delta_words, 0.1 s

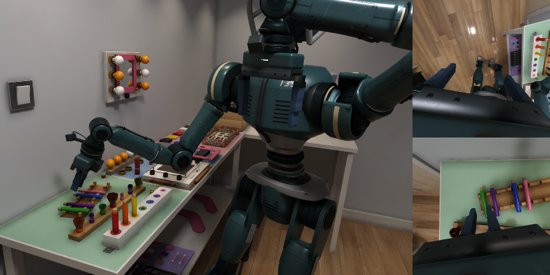R -395 442 911, -40 92 2, 7 1 100, 22. L 127 118 607, 0 100 0, -70 0 71, 110. Base. Camera 556, 1 27 96, 100 -5 0

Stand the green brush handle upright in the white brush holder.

R left 18 down 25 away 5 tipright 9 L right 0 B500500500
